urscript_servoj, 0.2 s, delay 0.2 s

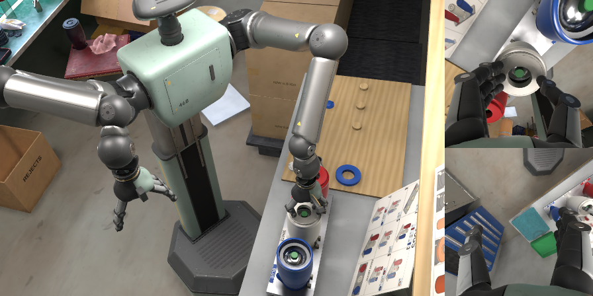R joints -2 136 22 123 -74 47 50, 384 -353 1367, -1 0 -100, 0 100 0, 126, tips 0 -75 145, 23 74 147, 0 74 147, -23 74 147. L joints 111 9 -141 101 -40 12 -112, 509 93 1021, 1 0 -100, -34 -94 -1, 54, tips 0 41 145, 23 -35 147, 0 -31 147, -23 -35 147. Torso joints 916. Base. Camera 1054 -482 2300, -56 32 -76, 62 78 -12
servoj([-0.0325, 2.3658, 0.3919, 2.1517, -1.2975, 0.8176, 0.8756]) # right
rq_move(0) # right
set_thumb([0.000, -0.075, 0.145]) # right
set_index([0.023, 0.074, 0.147]) # right
set_middle([0.000, 0.074, 0.147]) # right
set_ring([-0.023, 0.074, 0.147]) # right
servoj([1.9422, 0.1563, -2.4669, 1.7584, -0.6994, 0.2173, -1.9542]) # left
rq_move(146) # left
set_thumb([0.000, 0.041, 0.145]) # left
set_index([0.023, -0.035, 0.147]) # left
set_middle([0.000, -0.031, 0.147]) # left
set_ring([-0.023, -0.035, 0.147]) # left
set_torso([0.916])
set_base([0.000, 0.000, 0.0000])

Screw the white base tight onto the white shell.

servoj([-0.0287, 2.3639, 0.3915, 2.1553, -1.2986, 0.8172, 0.8767]) # right
servoj([1.9409, 0.1550, -2.4662, 1.7597, -0.7013, 0.2158, -1.9476]) # left
rq_move(137) # left
set_thumb([0.000, 0.039, 0.145]) # left
set_index([0.023, -0.038, 0.147]) # left
set_middle([0.000, -0.039, 0.146]) # left
set_ring([-0.023, -0.038, 0.146]) # left
